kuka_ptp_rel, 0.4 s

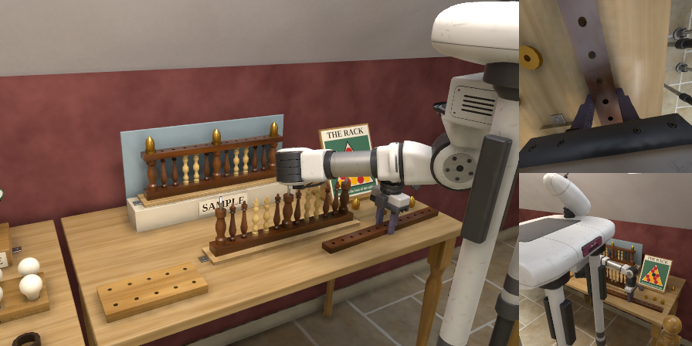R joints -29 79 106 132 109 86 -6, 506 -213 12, 1 0 -100, -99 15 -1, 38. Torso joints 632. Base. Camera -121 853 635, 70 -61 -36, -65 -76 3

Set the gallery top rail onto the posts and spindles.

PTP_REL {A1 -0.17, A2 1.57, A3 -3.06, A4 1.28, A5 -3.11, A6 1.44, A7 -0.31}
GRIP(0.3)
